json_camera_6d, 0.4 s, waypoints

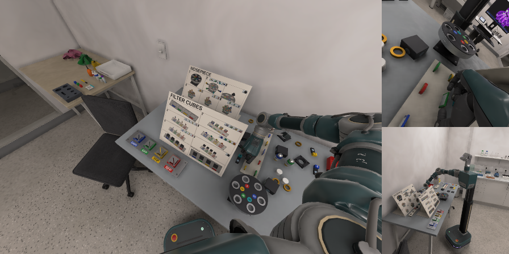R 319 165 712, 2 63 78, -56 65 -51, 25, tips 16 19 107, 16 75 108, 6 43 74, -10 40 66, -22 39 59. Base. Head -14 51. Camera 679, 0 -63 -78
{"arm": {"position": [0.319, 0.165, 0.712], "rotation": [0.828, 0.424, -0.368, -0.561, 0.649, -0.514], "gripper": 0.025, "thumb": [0.016, 0.019, 0.107], "index": [0.016, 0.075, 0.108], "middle": [0.006, 0.043, 0.074], "ring": [-0.010, 0.040, 0.066], "little": [-0.022, 0.039, 0.059]}, "base": [0.000, 0.000, 0.000], "head": [-0.244, 0.890]}

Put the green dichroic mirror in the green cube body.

{"arm": {"position": [0.319, 0.166, 0.712], "rotation": [0.832, 0.425, -0.358, -0.555, 0.655, -0.513], "gripper": 0.018, "thumb": [0.016, 0.024, 0.107], "index": [0.017, 0.069, 0.108], "middle": [0.006, 0.043, 0.074], "ring": [-0.010, 0.040, 0.066], "little": [-0.022, 0.039, 0.059]}, "base": [0.000, 0.001, 0.000], "head": [-0.244, 0.890]}
